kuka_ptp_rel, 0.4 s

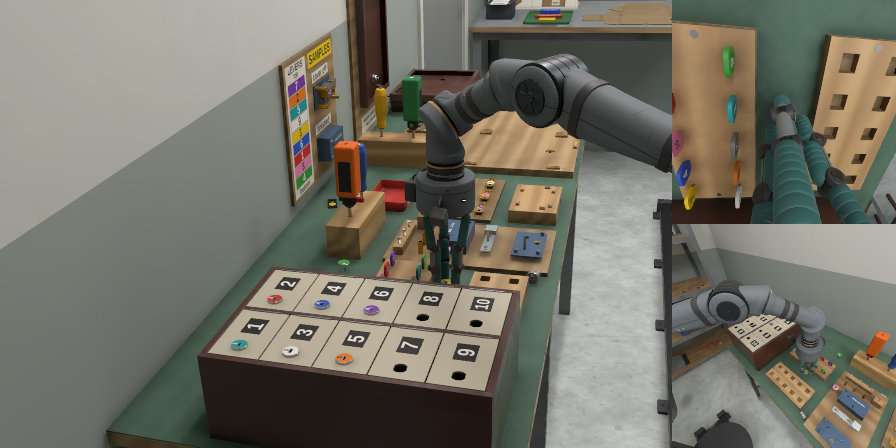R joints -40 76 71 50 -19 70 -13, 590 -189 39, 1 1 -100, -68 -74 -1, 22. Torso joints 788. Base. Camera 315 1107 755, 31 -85 -41, -95 -32 -6

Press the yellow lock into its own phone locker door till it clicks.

PTP_REL {A1 -1.71, A2 -1.48, A3 -12.79, A4 8.11, A5 -2.26, A6 5.84, A7 -23.91}
GRIP(0.0)
